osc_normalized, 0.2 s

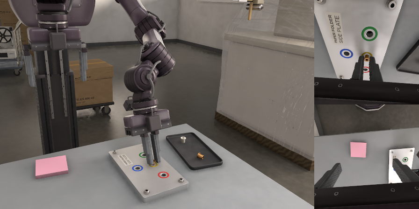R 504 -87 230, 0 0 -100, 0 100 0, 110. L 655 101 33, 34 2 -94, 0 100 3, 11. Camera 1201 -211 421, -81 47 -35, 49 87 3

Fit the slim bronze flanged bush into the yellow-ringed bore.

[0.000, -0.001, 0.000, 0.000, 0.000, 0.000, -1.00, 0.000, -0.007, -0.005, 0.000, 0.000, 0.000, 0.62]
